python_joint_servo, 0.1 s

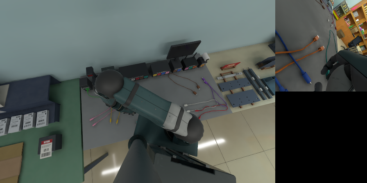R joints -80 63 108 49 156, 112 289 35, -26 -4 -97, 15 -99 0, 12, tips 17 28 106, 18 67 108, 6 43 74. Torso joints 778. Base. Head 15 69. Camera -6 187 903, 35 9 -93, 25 -97 0
arm.servo_j([-1.393, 1.094, 1.885, 0.852, 2.722])
arm.gripper.move(0.012)
arm.move_thumb(0.017, 0.028, 0.106)
arm.move_index(0.018, 0.067, 0.108)
arm.move_middle(0.006, 0.043, 0.074)
torso.move(0.778)
base.move(0.000, 0.000, 0.000)
head.move(0.258, 1.200)

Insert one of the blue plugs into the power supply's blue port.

arm.servo_j([-1.386, 1.101, 1.877, 0.853, 2.723])
arm.move_index(0.017, 0.066, 0.108)
arm.move_middle(0.006, 0.044, 0.074)
head.move(0.255, 1.200)
